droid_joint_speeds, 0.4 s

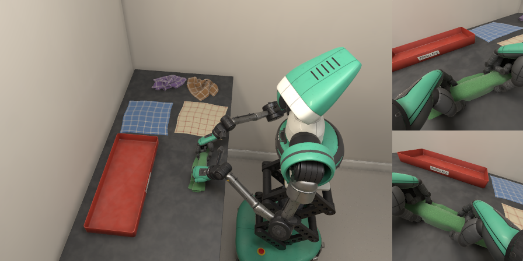R joints 15 29 -32 122 21 -69 52, 450 -47 866, 0 41 -91, 100 0 0, 17, tips 16 25 124, 16 69 126, 6 45 63, -10 43 56, -22 42 51. L joints 9 19 -23 122 18 -73 41, 451 56 866, 0 -41 -91, -100 0 1, 18, tips 15 -25 124, 15 -70 126, 6 -45 63, -10 -43 56, -22 -42 51. Torso joints 276. Base. Camera 352 1015 2229, 9 -67 -74, -99 -12 0

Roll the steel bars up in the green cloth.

[0.00, -0.01, -0.01, -0.01, -0.01, 0.01, 0.00, 0.97, -0.006, -0.063, 0.020, -0.011, 0.066, 0.023, 0.000, -0.005, 0.021, 0.000, -0.007, 0.022, 0.001, -0.003, 0.016, 0.01, -0.01, 0.00, -0.02, 0.00, 0.01, 0.00, 0.97, -0.005, 0.068, 0.023, -0.010, -0.066, 0.023, 0.000, 0.001, 0.021, 0.002, 0.005, 0.022, 0.002, 0.005, 0.012, 0.000, 0.000, 0.000, 0.000]
